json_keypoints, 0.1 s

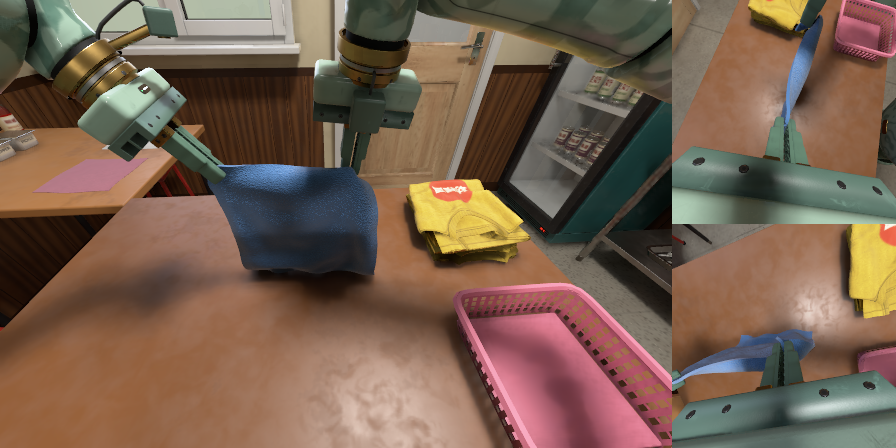R 588 -62 227, 22 9 -97, -6 -99 -10, 4. L 584 125 229, 8 -55 -83, -100 -5 -6, 4. Base. Head -6 40. Camera 265 -9 391, 76 -8 -64, -10 -99 0
{"right": {"points": [561.6, -72.2, 344.2, 588.3, -50.1, 228.7, 586.9, -73.6, 226.3]}, "left": {"points": [574.7, 190.5, 328.7, 572.4, 123.9, 228.2, 596.1, 125.1, 229.6]}, "base": [0.0, 0.0, 0.000], "head": [-0.100, 0.699]}

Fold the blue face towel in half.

{"right": {"points": [544.1, -72.6, 334.8, 569.9, -49.2, 219.2, 568.3, -74.9, 216.6]}, "left": {"points": [557.5, 189.8, 318.5, 555.5, 124.0, 217.6, 576.4, 124.9, 218.8]}, "base": [0.0, 0.1, 0.000], "head": [-0.101, 0.699]}
